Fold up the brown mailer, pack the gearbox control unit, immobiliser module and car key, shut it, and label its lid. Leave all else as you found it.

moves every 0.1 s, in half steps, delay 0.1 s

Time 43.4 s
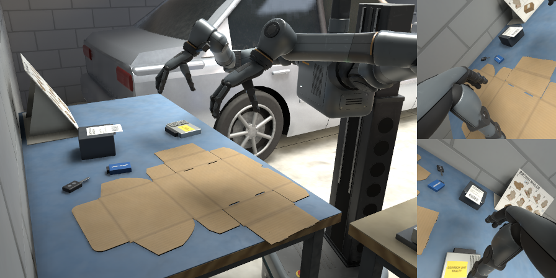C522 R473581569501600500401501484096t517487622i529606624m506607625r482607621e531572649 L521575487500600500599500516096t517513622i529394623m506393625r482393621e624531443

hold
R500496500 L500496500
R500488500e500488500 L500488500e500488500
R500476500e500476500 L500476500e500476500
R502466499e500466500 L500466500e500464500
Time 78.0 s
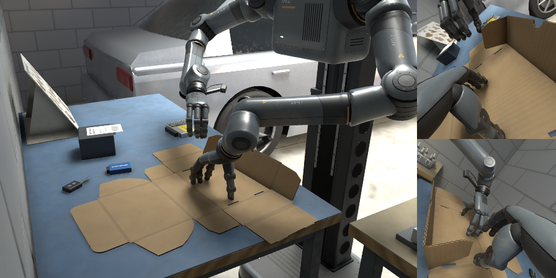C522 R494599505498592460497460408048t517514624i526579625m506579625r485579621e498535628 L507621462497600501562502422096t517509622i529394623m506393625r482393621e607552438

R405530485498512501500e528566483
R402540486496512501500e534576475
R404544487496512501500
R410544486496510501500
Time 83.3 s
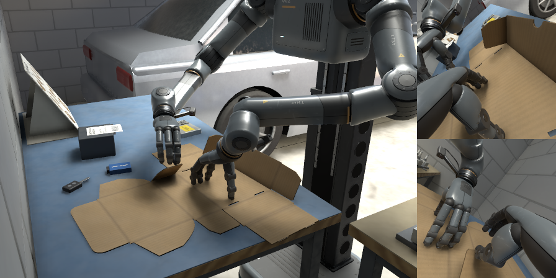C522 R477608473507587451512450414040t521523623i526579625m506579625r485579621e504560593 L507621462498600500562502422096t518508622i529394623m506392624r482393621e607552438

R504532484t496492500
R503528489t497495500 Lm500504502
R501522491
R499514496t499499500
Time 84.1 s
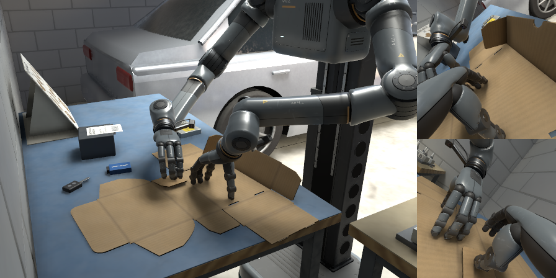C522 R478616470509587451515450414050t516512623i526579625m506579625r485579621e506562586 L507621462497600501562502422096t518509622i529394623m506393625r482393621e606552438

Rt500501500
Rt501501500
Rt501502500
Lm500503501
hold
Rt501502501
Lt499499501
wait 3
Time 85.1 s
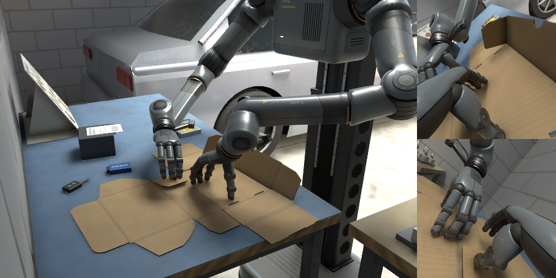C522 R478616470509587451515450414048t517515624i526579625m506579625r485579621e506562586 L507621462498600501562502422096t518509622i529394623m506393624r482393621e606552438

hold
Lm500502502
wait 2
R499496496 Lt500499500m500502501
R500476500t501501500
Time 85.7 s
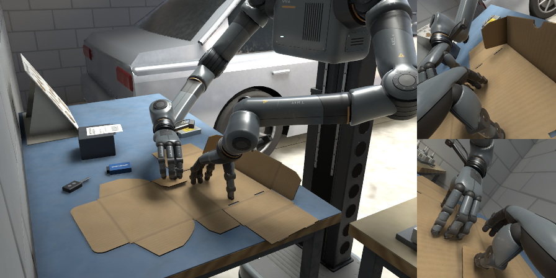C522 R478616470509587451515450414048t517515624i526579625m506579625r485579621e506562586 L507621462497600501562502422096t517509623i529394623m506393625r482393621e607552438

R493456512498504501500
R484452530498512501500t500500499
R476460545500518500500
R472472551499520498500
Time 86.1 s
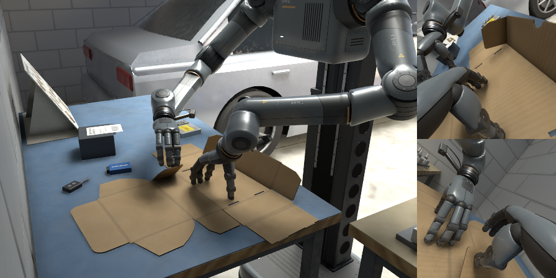C522 R476607474505587450510450414047t517515624i526579625m506579625r485579621e504560593 L507621462498600501562502422096t518508622i529394623m506393625r482393621e607552438

R466482552502520499500 Lt499499500
R461486550504518499500
R469472535504512499500
R486452515
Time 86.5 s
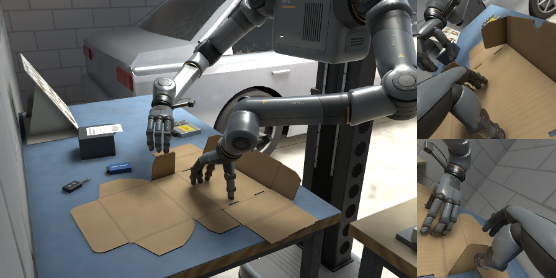C522 R469602486498588452497452412047t517515623i526579625m506579625r485579621e502555607 L507621462498600501562502422096t518508622i529394623m506393625r482393621e607552438

R496456501
R499480496
hold
hold
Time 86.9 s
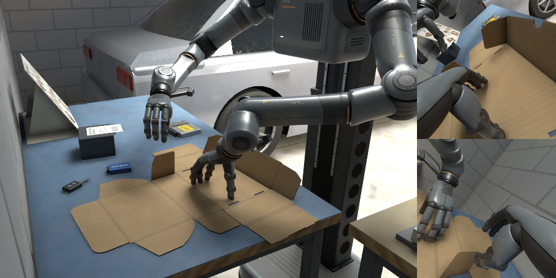C522 R468595487498588452496452412047t517515623i526579625m506579625r485579621e498549610 L507621462498600501562502422096t518508622i529394623m506393625r482393621e607552438

R498502499
hold
hold
hold
hold
Lm500502501
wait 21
Lm500501501
hold
hold
hold
hold
hold
hold
hold
hold
hold
Lm500501502
hold
hold
hold
hold
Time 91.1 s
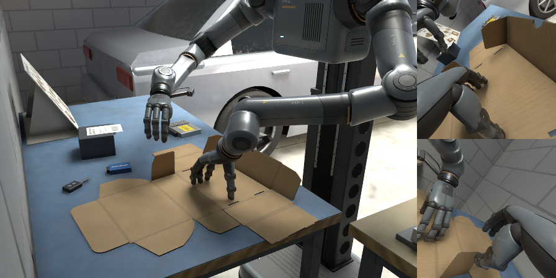C522 R468595487498588452497452412047t517515623i526579625m506579625r485579621e498549610 L507621462497600501562502422096t517508622i529394623m506393625r482393621e607552438

Rt499497501i500504500m500497498
Rt499489501i501512501m500483489r501489496 Lm500501500
Rt500480501i502518501m500469472r502469480
Rt500477498i502521498m500472462r502465460
Rt501483497i502514497m500483464r501476453
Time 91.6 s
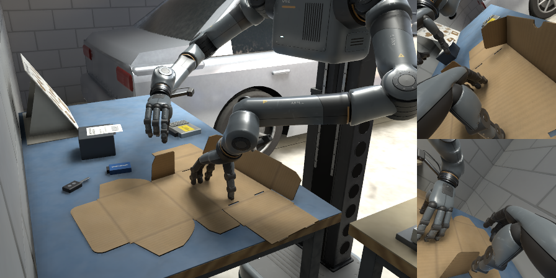C522 R468595487498588452497452412058t516500625i528595626m506554605r486556609e498549610 L507621462498600501562502422096t517509622i529394623m506393624r482393621e607552438

Rr500491470 L506518498
Rt500496499 Lm500502501
Rm500500496r500500495
hold
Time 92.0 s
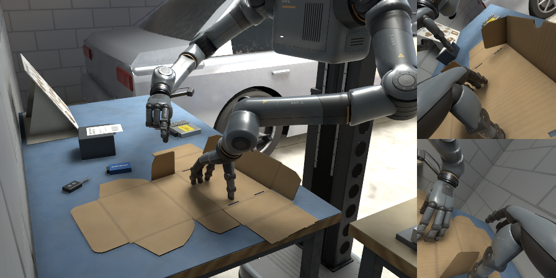C522 R468595487498588452497452412071t517487622i529605624m506543576r487540570e498549610 L507621462498600501562502422096t517509622i529394623m506393624r482393621e607552438

hold
hold
R502510533506496500500t500502501i499494502 Lm500502502
R508520567513490502500t500508502i499487502e508484548
R508524581515486502500t500511502i499484499
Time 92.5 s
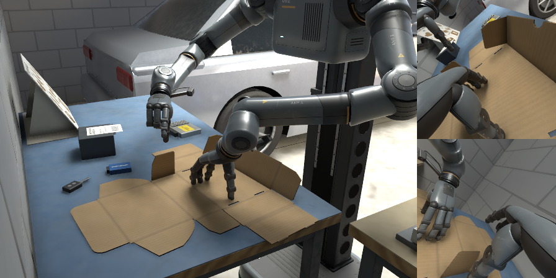C522 R469595489499589454498454411070t517487622i529604624m506544575r487540567e498548612 L507621462498600501562502422096t517508622i529394623m506393624r482393621e607552438

R510526581515486502500t500510501i499489497 Lt500499500
R509526579515486502500t500510498i500491490
R507528577517486501500t500510493i500496493
R501532573517486501500t500511488i500496493
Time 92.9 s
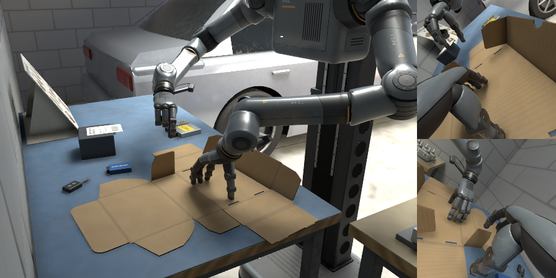C522 R472600508501593464508464407048t517500624i527586621m506544575r487540567e501544624 L507621462497600501562502422096t518509622i529394623m506393625r482393621e607552438

R496538570517486501500t500505493i500498496
R488546562515486500500t500503495i500499498
R480552552515486500500t500504501i500494498m500500499r500500499 Lm500502501
R479558540515488502500t500501497i500500499m500500501
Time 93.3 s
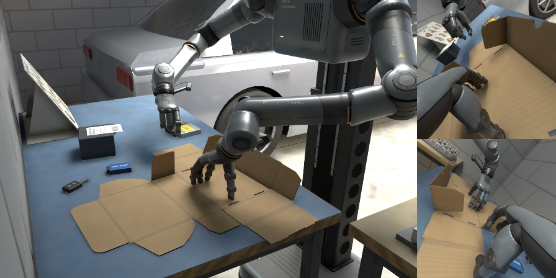C522 R472608524503597475518475405036t517510614i527581614m506544575r487540567e503540629 L507621462497600501562502422096t518509622i529394623m506393625r482393621e607552438

R481560527511492503500t500500498m500500501
R490554509506496500500
R498544499i500501500r500500501
R500532494
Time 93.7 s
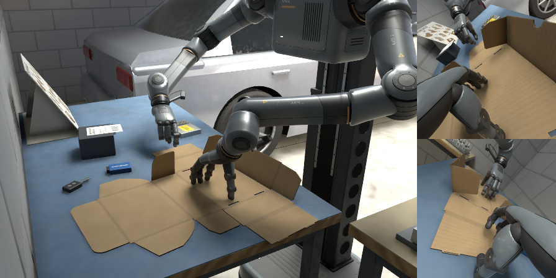C522 R469620530504598483524482405034t517512612i527581613m506544575r487540566e503543626 L507621462498600501562502422096t518509622i529394623m506393625r482393621e607552438

R502520493
R505510490
R510506484 Lm500502501
R509498487
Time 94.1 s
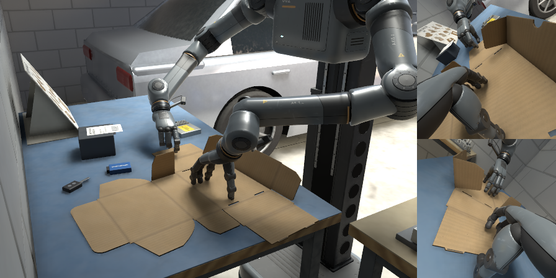C522 R470624529504598483524483404034t517512611i527581613m506544575r487540567e503545624 L507621462497600501562502422096t518509622i529394623m506393625r482393621e606552438

R505490490
R503480491 Lt499498501
R505470490
R507464488498498499500t502503499
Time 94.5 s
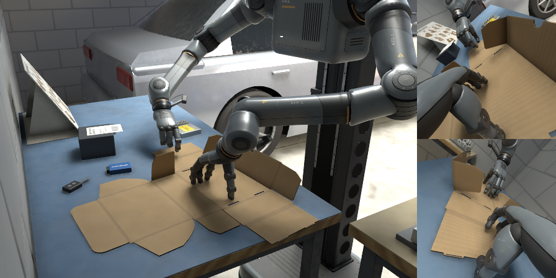C522 R470622528504599484524483404037t516509612i527581613m506544575r487540567e502544625 L507621462498600501562502421096t518509622i529394623m506393625r482393621e607552438

R510462486495494497500
R515456481491492497500t502504499
R520454475490490495500t503505499
R524458470490490495500 Lm500501501
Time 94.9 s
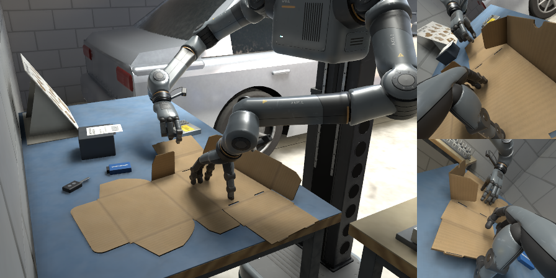C522 R471615527505598481527481406037t516509612i527581613m506544575r487540567e501541627 L507621462498600501562502422096t517509622i529394623m506393625r482393621e607552438

R527468465488488495500t503505498
R527488467485484492500
R525508472483480491500
R523530472485486492500 Lt500499500
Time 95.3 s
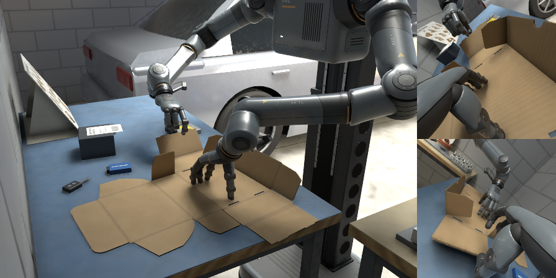C522 R476606521510596473536471411033t518513610i527581613m506544575r487540567e501542625 L507621462498600501562502422096t517508623i529394623m506393624r482393621e607552438

R520542471490496495500t500500502
R514542477495500497500
R513540481
R511512482505500503500t500501501
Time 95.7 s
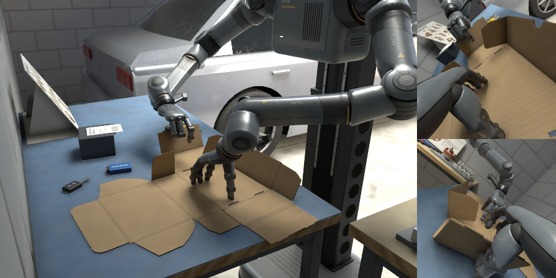C522 R481613516516593467540463416034t518512611i527581613m506544575r487540567e503549620 L507621462498600501562502422096t517508622i529394623m506393624r482393621e607552438

R512478478512500507500t500502501
R517460472517500509500
R519456467519500509500
R526456461519500509500t500505500r500499499
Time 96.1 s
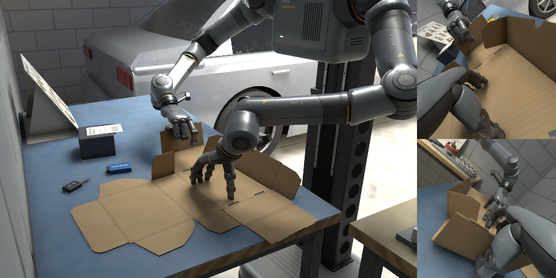C522 R483611512512596474541472413037t518509612i527581613m506544575r487541567e499546618 L507621462498600500562502422096t517508622i529394623m506393624r482393621e607552438

R527462458517502509500
R507484488504502501500t500506499
R482506522487500491500t500507499
R465512544479500487500
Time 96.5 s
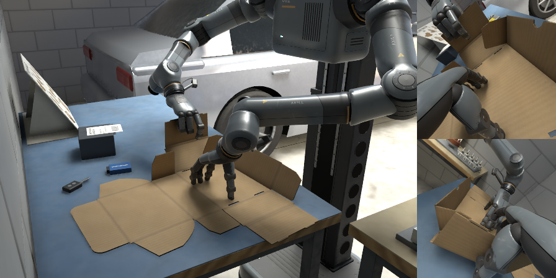C522 R486604507506599485542484411036t517510612i527581613m506544575r487540567e493537615 L507621462498600501562502422096t517508622i529394623m506393624r482393621e606552438

R459504552480500489500
R459498552485500492500e530516537
R463490549490500495500
R462464547494500495500t500498500
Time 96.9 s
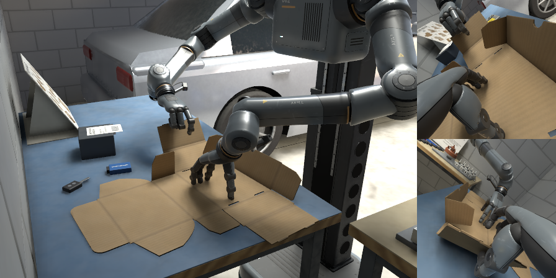C522 R479604518513595471541469414031t517515611i527581613m506544575r487540566e500542623 L507621462498600501562502422096t517508622i529394623m506393624r482393621e607552438

R463440543t500497500
R478456525t500497500
R492486509t500498500
R498500499
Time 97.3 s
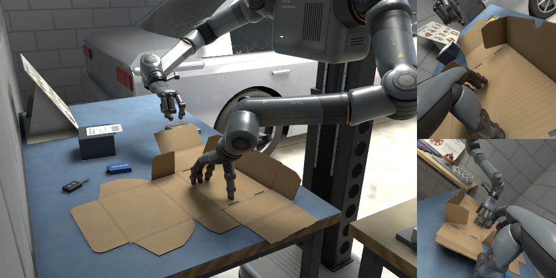C522 R473595527515594469540465415033t517513611i527581613m506544575r487540566e501537629 L507621462498600501562502422096t517508622i529394623m506393624r482393621e607552438

Rt500499500 Lm500502502
hold
hold
hold
hold
Lm500502501
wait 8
Lm500503501
hold
hold
Lt501500500m500503501
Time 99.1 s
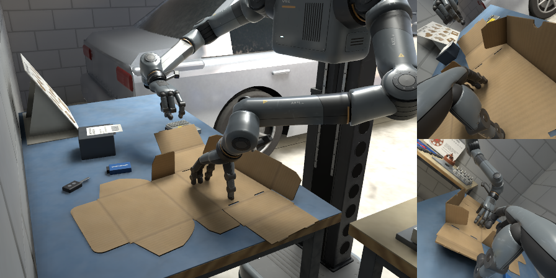C522 R473595527515594469540465415034t517512611i527581613m506544575r487540566e501537629 L507621462498600501562502421096t517508622i529394623m506393625r482393621e607552438

hold
hold
Lm500502501
hold
Lt500499500
hold
hold
hold
hold
hold
hold
hold
Lt500499500
hold
hold
hold
hold
hold
hold
Lm500502502
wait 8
Lm500502501
hold
hold
hold
hold
hold
hold
hold
Lm500502501
hold
hold
hold
hold
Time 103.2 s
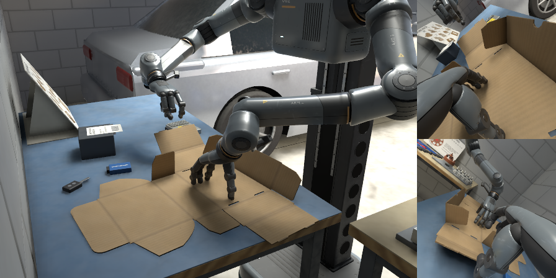C522 R473595527515594469540465415034t517512611i527581613m506544575r487540566e501537629 L507621462498600501562502422096t517509622i529394623m506393624r482393621e607552438

hold
hold
hold
hold
hold
Lt499499500
hold
hold
hold
hold
Lm500503501
hold
hold
hold
hold
Lt500499500
hold
hold
hold
hold
hold
hold
hold
hold
Lm500503502
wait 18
Rt500498503i500502504m500500503r500500501
Rt500493508i501510509m500504519r500499511
Rt500484511i501519511m500525541r500508535 Lm500503501
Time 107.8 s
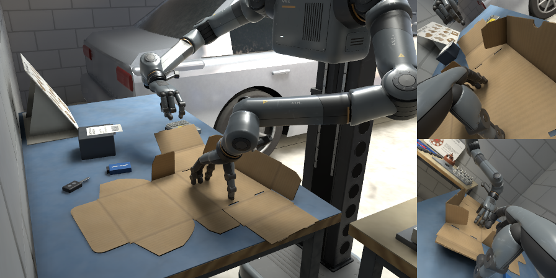C522 R473595527515594469540465415037t517510613i527583615m506544578r487540567e501537629 L507621462497600501562502421096t517509621i529394623m506393625r482393621e607552438

Rt500481508i501518507m500549544r497541552
Rt500484503i501513501m500557528r496559542
Rm500535508r496552518
Rt500496499m500519499r498525502
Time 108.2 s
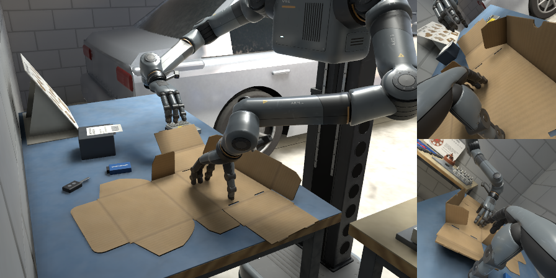C522 R473595527515594469540465415094t517490623i529605624m506596626r484585623e501537629 L507621462498600501562502421096t517509621i529394623m506393624r482393621e607552438

Rr499515498 Lm500504501
hold
hold
Rr500502499
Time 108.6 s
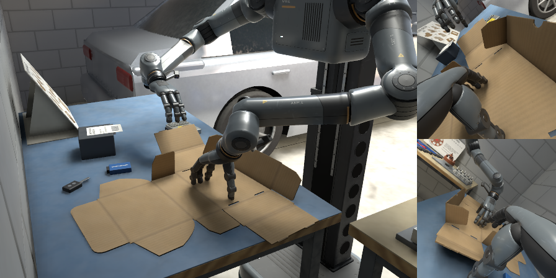C522 R473595527515594469540465415096t517487622i529606623m506607624r482606622e501537629 L507621462498600501562502421096t517509621i529394623m506393624r482393621e606552438

R501502491502500501500 L504508499499498496500t500487504i500503501m500506501r500503500
R512504469510498505500 L501468502502494499500t499483503i499508502m500511501r501509500
R523506445517496509500 L495422506504488505500t500482502i499511501m500513501r501512500
R535506424518496511500 L493392504503484510500t500491500i499512500m500512500r501512500
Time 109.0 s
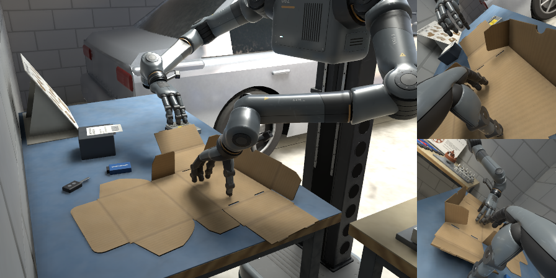C522 R475596523513596474542471414096t517487622i529606623m506607624r482607621e500537628 L507616463497600502564503423080t517497624i528400625m506401625r483399621e608552437

R544506411516498510500 L505396503505482511500t500494499i499510499m500511499r501512500
R549506406515498508500 L527424500507478515500t500494500i499510500m500512500r501512500
R547508406515496508500 L551458497510472518500t500499500i499511500m500511500r501512500
R546508404513496509500 L574478494510470520500t500498500i500505500m500505500r500505500
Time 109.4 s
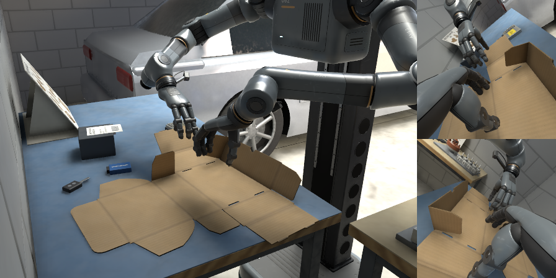C522 R483597504507599487545485412096t517487622i529606623m506607624r482607621e491536613 L510597463487599505575513435057t517488624i527414625m506415625r484415621e618546434

R547510406513498509500 L586490493510470520500i500505500m500504500r500504500
R545522413513498509500 L590496493510470520500
R538540426513496509500 L593496495510468520500t500495500i500505500m500503500
R522568456 L593496495508468520500t501480497i499512499m500507499e621464568
